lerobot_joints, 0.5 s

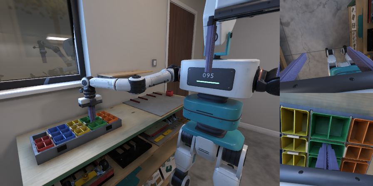R joints 84 2 86 66 -82 -91 22, 493 -540 57, 1 0 -100, -100 0 -1, 2. L joints 153 22 -124 78 -35 101 -136, 414 150 413, 0 0 -100, 0 -100 0, 128. Torso joints 379. Base. Camera 809 202 443, -68 -68 -26, -70 71 -2
{"right_j1.pos": 83.8, "right_j2.pos": 1.6, "right_j3.pos": 85.9, "right_j4.pos": 66.3, "right_j5.pos": -82.3, "right_j6.pos": -90.9, "right_j7.pos": 22.4, "right_grip.pos": 1, "left_j1.pos": 152.6, "left_j2.pos": 22.1, "left_j3.pos": -123.8, "left_j4.pos": 78.1, "left_j5.pos": -35.4, "left_j6.pos": 101.0, "left_j7.pos": -136.5, "left_grip.pos": 100, "t1.pos": 378.8, "forward.pos": 0.0, "left.pos": 0.0, "turn_left.pos": 0.0}

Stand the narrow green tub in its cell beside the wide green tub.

{"right_j1.pos": 83.2, "right_j2.pos": 1.6, "right_j3.pos": 86.2, "right_j4.pos": 66.1, "right_j5.pos": -81.8, "right_j6.pos": -90.5, "right_j7.pos": 22.5, "right_grip.pos": 10, "left_j1.pos": 152.6, "left_j2.pos": 22.1, "left_j3.pos": -123.8, "left_j4.pos": 78.1, "left_j5.pos": -35.4, "left_j6.pos": 101.0, "left_j7.pos": -136.5, "left_grip.pos": 100, "t1.pos": 378.7, "forward.pos": 0.2, "left.pos": 0.0, "turn_left.pos": 0.0}
